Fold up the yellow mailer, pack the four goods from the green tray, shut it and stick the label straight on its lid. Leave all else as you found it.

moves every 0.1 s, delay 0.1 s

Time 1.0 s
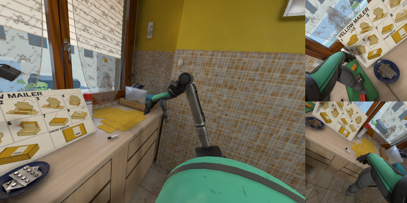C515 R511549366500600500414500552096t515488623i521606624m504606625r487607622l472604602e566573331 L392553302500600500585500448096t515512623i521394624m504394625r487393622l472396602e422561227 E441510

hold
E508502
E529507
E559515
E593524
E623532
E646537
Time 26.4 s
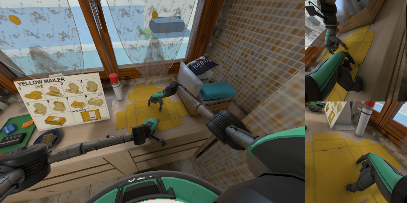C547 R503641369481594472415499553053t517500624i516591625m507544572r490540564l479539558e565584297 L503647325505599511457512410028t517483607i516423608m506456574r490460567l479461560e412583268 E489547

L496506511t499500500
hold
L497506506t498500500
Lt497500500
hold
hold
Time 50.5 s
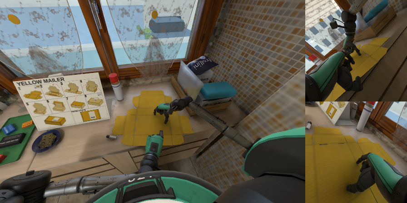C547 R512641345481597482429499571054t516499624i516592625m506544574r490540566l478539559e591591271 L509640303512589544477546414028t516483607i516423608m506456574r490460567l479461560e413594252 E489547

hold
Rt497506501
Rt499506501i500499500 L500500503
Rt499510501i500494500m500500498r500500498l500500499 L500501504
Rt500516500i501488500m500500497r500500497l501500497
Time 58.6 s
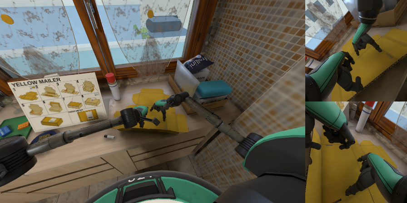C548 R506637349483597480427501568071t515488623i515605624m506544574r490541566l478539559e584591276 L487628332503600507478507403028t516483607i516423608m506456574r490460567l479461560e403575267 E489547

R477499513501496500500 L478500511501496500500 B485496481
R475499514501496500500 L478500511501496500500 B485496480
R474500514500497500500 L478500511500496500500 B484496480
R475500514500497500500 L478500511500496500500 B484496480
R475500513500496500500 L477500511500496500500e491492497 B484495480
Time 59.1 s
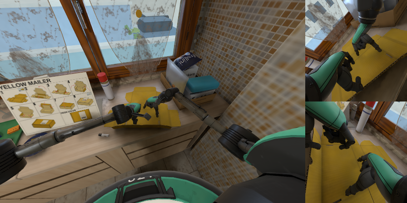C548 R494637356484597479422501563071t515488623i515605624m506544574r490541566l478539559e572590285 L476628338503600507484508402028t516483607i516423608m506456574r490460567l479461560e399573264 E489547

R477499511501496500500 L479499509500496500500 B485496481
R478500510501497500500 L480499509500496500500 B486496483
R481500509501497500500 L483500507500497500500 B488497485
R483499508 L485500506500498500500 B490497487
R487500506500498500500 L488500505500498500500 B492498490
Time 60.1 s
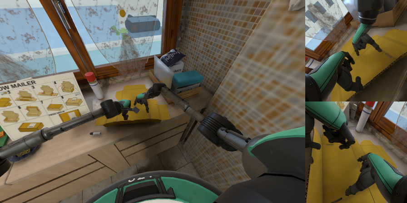C548 R480637364486597479418501557071t515488623i515605624m506544574r490541566l478539559e557586294 L464628344502600508492508401028t516483607i516423608m506456574r490460567l479461560e394570262 E489547

hold
L500499499
hold
hold
hold
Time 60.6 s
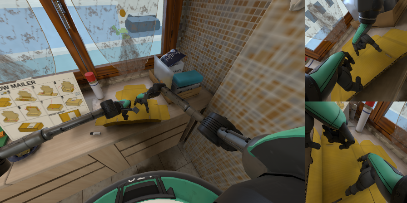C548 R480637364486597479418500557071t515488623i515605624m506544574r490541566l478539559e557586294 L464628344502600508492508401028t516483607i516423608m506456574r490460567l479461560e394570262 E489547

E502501
E519504
E542510
E560513
E557513
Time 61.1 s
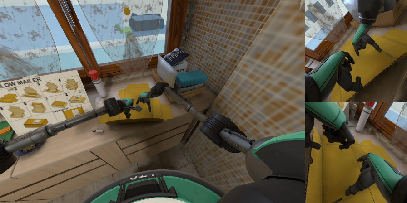C549 R492637365484597480423501564071t515488623i515605624m506544574r490541566l478539559e562586289 L474628347503600508483508402028t516483607i516423608m506456574r490460567l479461560e397569271 E494548

hold
hold
hold
hold
hold
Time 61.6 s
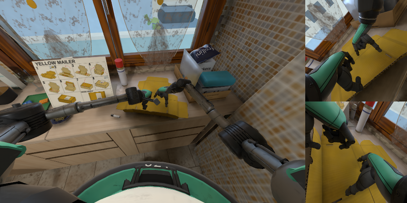C551 R514636365481597483435501576071t515488623i515605624m506544574r490541566l478539559e571585278 L494627350504600507467508406028t516483607i516423608m506456574r490460567l479461560e406569288 E503550

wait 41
R501484506t500509501i500497501
R502473511t500510501i500491501
R502488510t500509501i500488501
R501515503t500506500i500495500
R501520500t500503500i500499500
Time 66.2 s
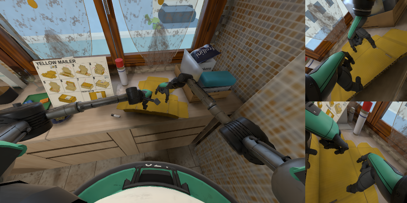C551 R515632368481597483435501576056t515498624i515594625m506544574r490541566l478539559e570583281 L494627350504600507467508406028t516483607i516423608m506456574r490460567l479461560e406569288 E503550

R501510500t500508501i500495501
R500510500t500501500i500497500
R500517499 L500500497
R500521499 L498504483503500500500
R500519499 L496510470507500500500
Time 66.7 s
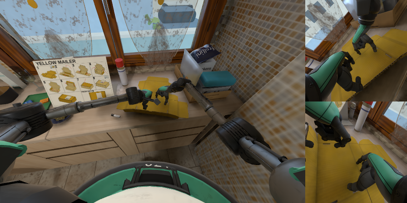C551 R515639368480597483435500576051t515502624i515591625m506544574r490541566l478539559e568584281 L493627349504600507467508406028t516483607i516423608m506456574r490460567l479461560e405569287 E503550

R501518498i499503500 L496521472509500499500
R502519497 L498529488509500499500
Rt499501501i499505500 L501521510508500499500
L503507525506500499500
Ri499506499 L503499531e508497510
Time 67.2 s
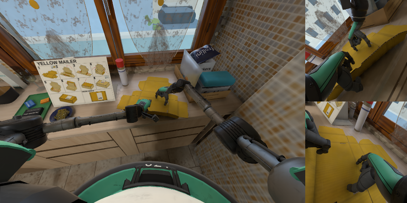C551 R515640370480597485435499576051t516500624i516589626m506544574r490541566l478539559e567583283 L493636344506597522467523408028t516483607i516423608m506456574r490460567l479461560e404575283 E503550

Rt498502501i498508499 L502501529499500500500
L500506529496500501500
R502519497498501499500i498509499 L499511530494500501500
Rt498501500i498508499 L499517528493500501500
Rt499499500i499504499 L498519524493500501500t498498500
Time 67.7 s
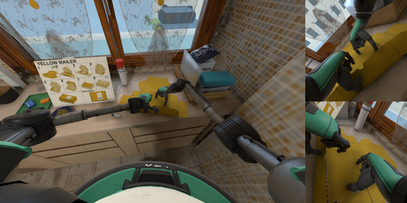C551 R515640370481597484435500576050t515502625i516590626m506544574r490541566l478539559e567583283 L493638357505598518467518407029t517484607i516423608m506456574r490460567l479461560e410574289 E503550

Rt500503500i500496500m500500499r500500499 L498516516495500501500
R501519497t500509501i501485501m500500497r500500497l501500498 L498513511
Rt501515500i502480501 Lt498497499
Rt502513500i502483501m500500497r500500497l501501497 Lt497497499
Rt502510500i501487500m500500497r500500497
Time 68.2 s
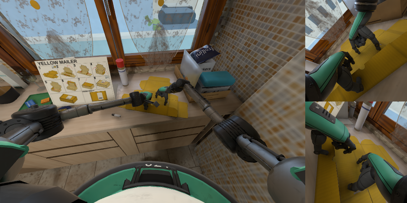C550 R515640371481597484435500576048t514503625i515589626m506544571r490540563l479539557e567583284 L494640361504599512467513407029t517484607i516423608m506456574r490460567l479461560e412573292 E503550

Rt501507500i500493500m500500497l501500498 L498507503t498497499
Rt501505500i500495500m500500497r500500497l500500498 L497499496
Rt501504500i500497500m500500497l500500498 L497489490
Rt501504501i500500501r500501498 L497479486e484491496
Rt500504501m500500501r500501500 L497473484
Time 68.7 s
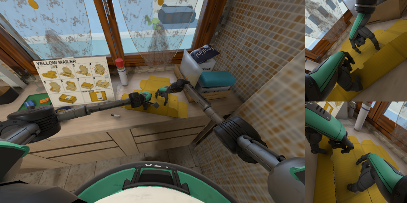C551 R514640370480597484435499576050t516501624i516587625m506544567r490540559l479540554e567583282 L493637356504599512467513407027t515482606i516423608m506456574r490460567l479461560e408571289 E503550

Rt499503500i499502500r500501502l500500501 L497471485
Rt499502500i499503500m500500503r500500503l500500502 L498477490
Rm500500503l501500503 L499489496t501501501
Rr500499502 Lt501502501
Ri499503500m500500502r500500502
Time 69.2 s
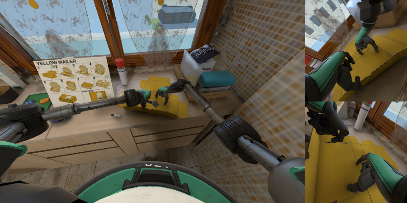C551 R515639370480597484435499576049t515501624i516588626m506544570r490541562l479540556e567583282 L492626350504599513467514407027t515482606i516423608m506456574r490460567l479461560e404568288 E503550

Rt500501501m500500502l500499501 Lt501501500
hold
Rr500500501
Rl500500501
L500502503
Rm500500501
hold
L500501503
hold
L497501501499500500500
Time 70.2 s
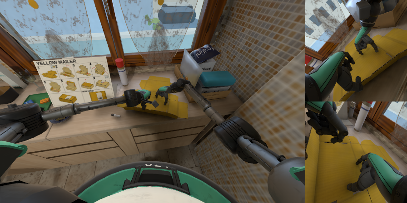C551 R515639370480597484435499576049t515502625i516588626m506544573r490541564l478539558e567583282 L492626350504599513467513407028t516483607i516423608m506456574r490460567l479461560e404568288 E503550

L481500492493500502500
L464498482487499504500
L454497477484499505500
L453498475483499505500e471475484
L453498476482499505500
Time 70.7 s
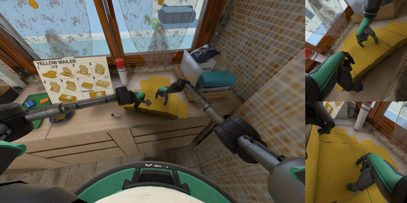C551 R515639370480597484435499576049t515502625i516587626m506544573r490541564l478539558e567583282 L477625342498600497468496405028t516483607i516423608m506456574r490460567l479461560e393561282 E503550

L453499477482499506500
L454504477482499506500
L458511479483499505500
L473522488488499503500
L489531497
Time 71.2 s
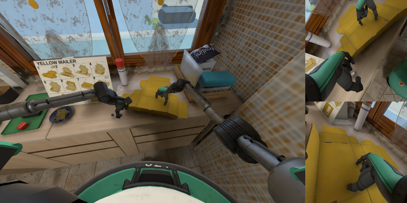C551 R515639370480597484435499576049t515502625i516588626m506544573r490541564l478539558e567583283 L455627329490595469471468410028t516483607i516423608m506456574r490460567l479461560e384554274 E503550

L499536502
L501534505
L500525516
L498515529
L498505539500500500500
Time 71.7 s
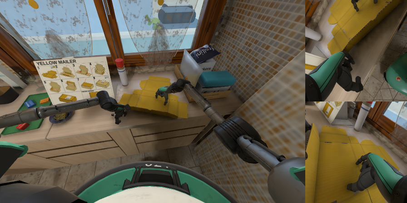C551 R515639370480597484435499576049t515502625i516588626m506544573r490541564l478539558e567583283 L453642331490594467472465411028t516483607i516423608m506456574r490460567l479461560e388560278 E503550

L500501541501500500500e515502519
L507498539505500498500
L514496534510500497500
L522495524514500496500i500499499
L525496514517500495500
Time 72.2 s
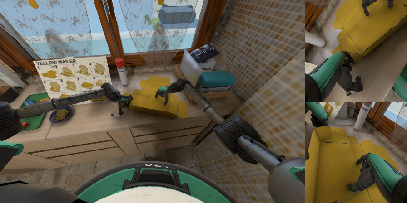C551 R515639370480597484435499576049t515501625i516587626m506544573r490541564l478539558e567583282 L457641349492596475471474408028t516483607i516424608m506456574r490460567l479461560e394561284 E503550

L526495502519500494500
L523494493518500494500t500497500i500502500
L524496488512500496500t501492500i501508501
L526500488t501488500i501511501
L524503494t501490500i501512501
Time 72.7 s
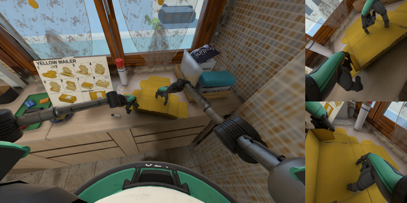C551 R515639370480597484435499576049t515502625i516588626m506544573r490541564l478539558e567583283 L470638348501600501470501405022t517478607i516427608m506456574r490460567l479461560e394566280 E503550

L519503500i502512500
L514502504t500497500i500499499
L511502504t500505499i501503498r500500499l500500499
L509502505t500500497i501507495m500500497r500500497l500500498
L508502505t500496496i502512494l501500497
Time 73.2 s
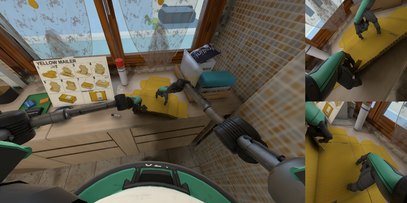C551 R515639370480597484435499576049t515501625i516587626m506544573r490541564l478539558e567583282 L478639347501600501470501405012t517473606i518436607m506456574r490460566l479461559e398569283 E503550

L506502506t500495498i501508496m500500497r500500497e505499505
L504502505t501494499i501507499m500500497r500500497l501500497
L503502505t501492499i500506501m500500497r500500497
Lt501492498i501507500m500500497r500500497l500500498
L502503503t501493497i501507498m500500497r500500497l500500498
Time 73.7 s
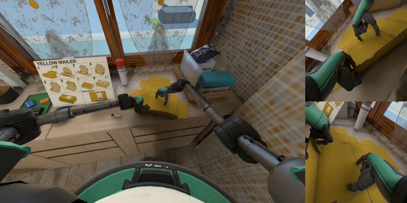C551 R515640370480597484435499576049t515502625i516588626m506544573r490541564l478539558e567583283 L480639348501600501470501405002t517468605i519446605m506456569r490460561l480461555e400569284 E503550

Ll500500498
L502504502t501496496i501506497m500500497r500499497l500499498
Lt501498497i501504498l500499498
Lt500499498i500503499m500500497
Lt500500501i500502500m500500498
L502503502t500499500i500501500m500501500
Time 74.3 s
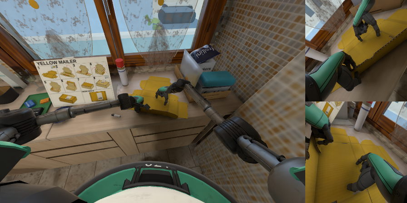C551 R515640370480597484435499576049t515501625i516587626m506544573r490541564l478539558e567583283 L480639348501600501470501405003t517468606i519446605m506454567r491459557l479460552e400569284 E503550

L502501502t500499500i500499500m500501501r500500501l500500501
L502496502t500501499i500498500
L501489502t500502500i500497500m500500501
L501478503t500503500i499497500
L498473506t500505500i499492500m500500501r500500501l500501501
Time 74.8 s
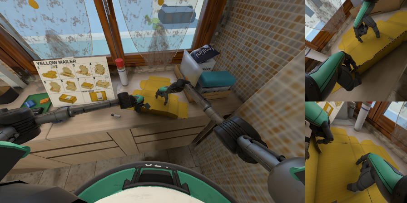C551 R514639370480597484435499576049t516502625i516588626m506544573r490541564l478539558e567583282 L480635348501600501470501405007t517471607i519443606m506455568r491459558l479460553e399568284 E503550

L492478522501503501500t499510498i498484500m500501503r500501504l500501504
L485489540502506502500t496516501i497481501m500501504
L481495552503507502500t498510500i498487501m500501504l501501503e505489512
L481497554503507501500t500504500i499494501m500501503r499500502l501500502e507488514
L481497554503507501500r499500502
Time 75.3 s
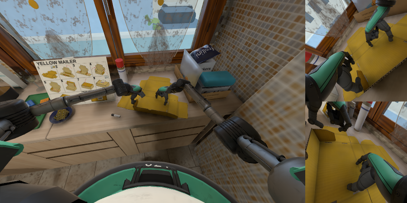C551 R515639370480597484435499576049t515501625i516587626m506544573r490541564l478539558e567583282 L474627366499600505461504408029t515484607i516424607m506456573r491460563l479462557e400562289 E503550

L480496553504507502500l500500502
L480497553504507502500r500500502
L480499553504507502500
L481505552504508501500
L482513548504507501500r500499501l500499501
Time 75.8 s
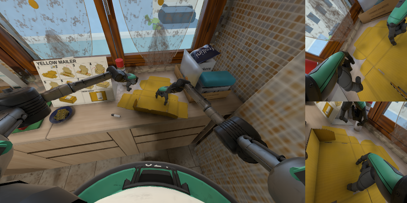C551 R515639370480597484435499576049t515502625i516588626m506544573r490541564l478539558e567583282 L464626392497599512449508414028t516483607i516423607m506457574r490460565l479462559e410559297 E503550

L488525532502504501500
L496535515
L500541504
L501541502
L503535502
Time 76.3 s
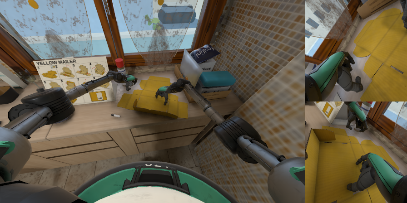C551 R515639370480597484435499576049t516501625i516587626m506544573r490541564l478539558e567583282 L461641400497599513446509416028t516483607i516423607m506457574r490460566l478461560e423566300 E503550

L505527501
L509516500
L511507500
L512507500
L509507500
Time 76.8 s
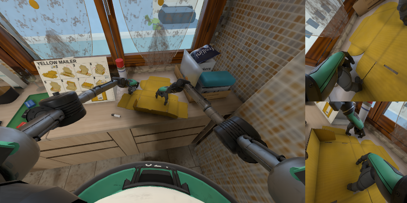C551 R515639370481597484435499576049t515502625i515588626m506544573r490541564l478539558e567583283 L465647399496599514446509416028t513483606i516423607m506457574r490459566l478461560e429568301 E503550

L508507501t504501500
L506505501
L505497501t507500500e493495501
L505488501t508500500
L507480501500500497500t509501500
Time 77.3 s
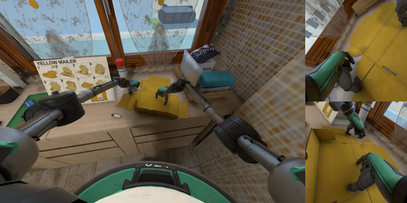C551 R515639370480597484435499576050t515501625i516587626m506544573r490541564l478539558e568583282 L465645398496599514446509416028t513483607i516423607m506457574r490459566l478461560e426567300 E503550

L511478499499500495500t509500500
L515479498498500493500
L520481497497500491500t509500500
L524487497497500489500
L527493496497500488500t508501500
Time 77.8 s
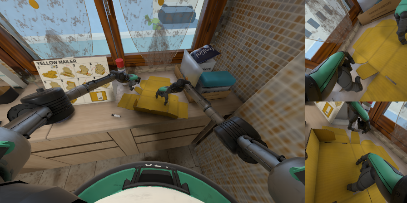C551 R515640370480597484435499576049t515501625i516587626m506544573r490541564l478539558e568583283 L471633398508599512447514416027t516482606i516423607m506457574r490459566l478461560e421564300 E503550

L526501496497500489500
L525508496497500492500t505502500
L521514497498500496500t502503501
L517516497t501505501
L511507501500499499500t500503500
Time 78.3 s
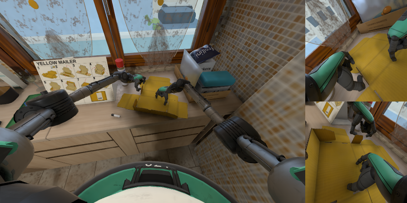C551 R514639370480597484435499576049t516502625i516588626m506544573r490541564l478539558e567583282 L482634395519598508449517416029t522484607i516423607m506457574r490459566l478461560e423567300 E503550

Lt499502500
L501502502t496501500
Lt497500500
Lt496500499
Lt496499499
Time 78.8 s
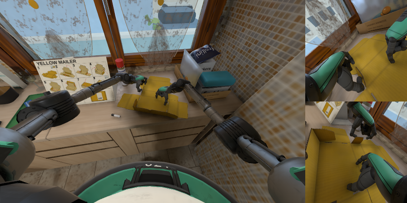C551 R515640370480597484435499576049t516502625i516588626m506544573r490541564l478539558e567583282 L483634394520598509449518416030t519485607i516423607m506457574r490459566l478461560e424567300 E503550

hold
L507505501t497499499
L517510499
L523514498499500499500
L522516498499500497500t501500500
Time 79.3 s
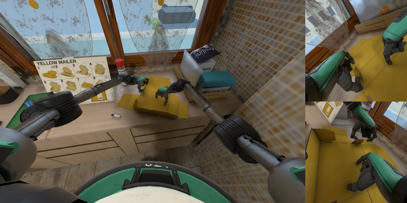C551 R515640370480597484435499576049t515502625i516588626m506544573r490541564l478539558e567583282 L488637393520598508449518416028t514483606i516423607m506457574r490459566l478461560e427568300 E503550

L518519499499500495500
L515524500499500495500
L509519501499500496500t501501500
Lt501501500
hold
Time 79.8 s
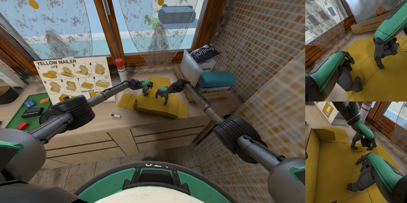C551 R515640370480597484435499576049t515502625i516588626m506544573r490541564l478539558e567583283 L495643392527596507450520415027t515482606i516423607m506457574r490459566l478461560e435572300 E503550

Lt502501500
L495494503e488494502
L488478504t502502500
L484462506
L485457504500500500500t500501500
